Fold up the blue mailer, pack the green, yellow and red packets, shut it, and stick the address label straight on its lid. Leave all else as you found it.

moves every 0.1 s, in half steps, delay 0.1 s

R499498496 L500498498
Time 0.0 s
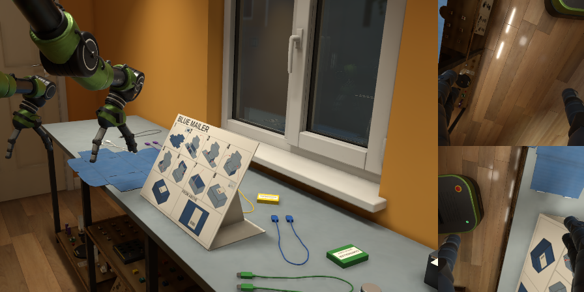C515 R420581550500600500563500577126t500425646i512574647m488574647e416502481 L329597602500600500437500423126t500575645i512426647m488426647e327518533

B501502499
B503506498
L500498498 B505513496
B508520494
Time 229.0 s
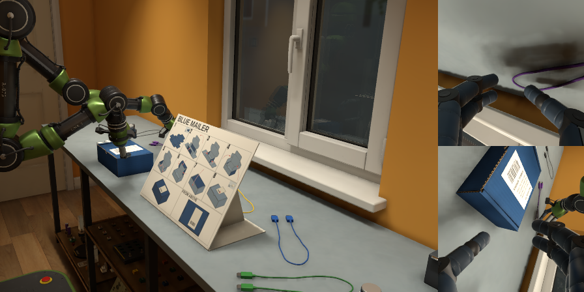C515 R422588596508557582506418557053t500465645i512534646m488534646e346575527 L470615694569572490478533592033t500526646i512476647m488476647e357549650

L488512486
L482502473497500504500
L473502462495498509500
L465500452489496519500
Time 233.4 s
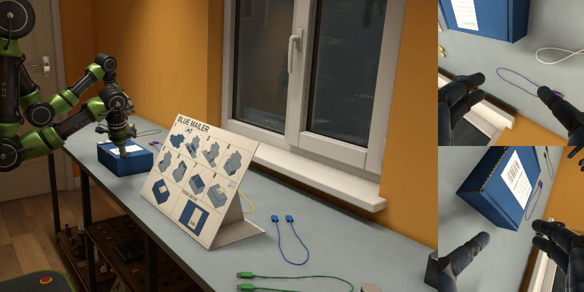C515 R422586596508557582506418557053t500465645i512534646m488534646e347573528 L402577684552582475458550576066t500542646i512459647m488459647e322569642

R498434500e506444503 L498432498e506442503
R498434500e506444503 L498432498e506440503
R498436500e504444503 L498436498e504442503
R498442500e502444500 L498442500e502442500
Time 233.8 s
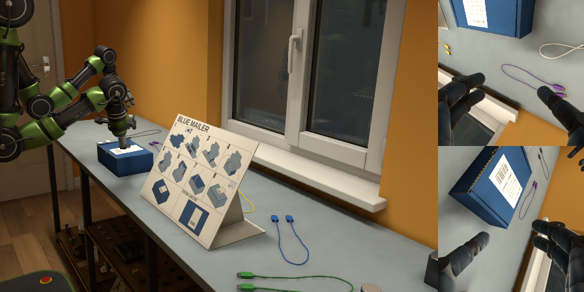C515 R422577596508557581506418557053t500465645i512534646m488534646e347564528 L402567684552582475458550576066t500542646i512459647m488459647e322560643

R498448498e498442500 L498450500e498444498
R498464498e496450497 L498464500e494452497
hold
hold
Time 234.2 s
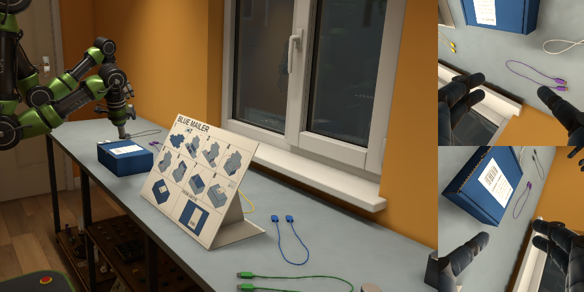C515 R422569596508557582506418557053t500465645i512534646m488534646e346556528 L402559684552582475458550576066t500542646i512459647m488459647e322552642

hold
hold
hold
hold
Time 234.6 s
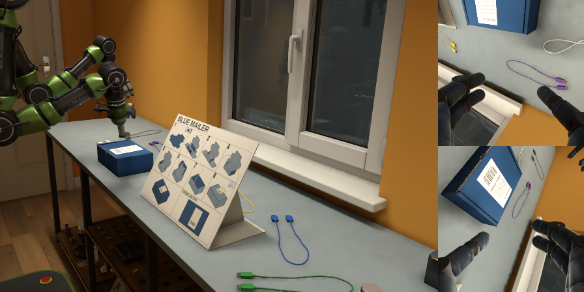C515 R422569596508557581506418557053t500465645i512534646m488534646e346556527 L402559684552582475458550576066t500542646i512459647m488459647e322552642

hold
hold
hold
hold
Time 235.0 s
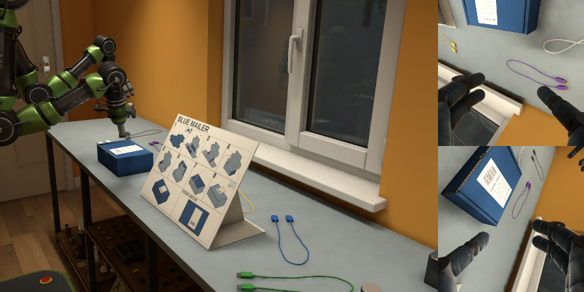C515 R422569596508557582506418557053t500465645i512534646m488534646e346556527 L402559684552582475458550576066t500542646i512459647m488459647e322552642

hold
hold
hold
hold
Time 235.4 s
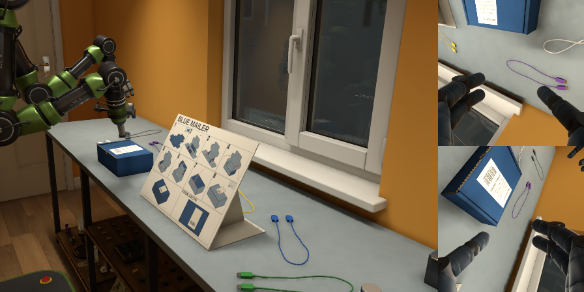C515 R422569596508557582506418557053t500465645i512534646m488534646e346556527 L402559684552582475458550576066t500542646i512459647m488459647e322552642

done
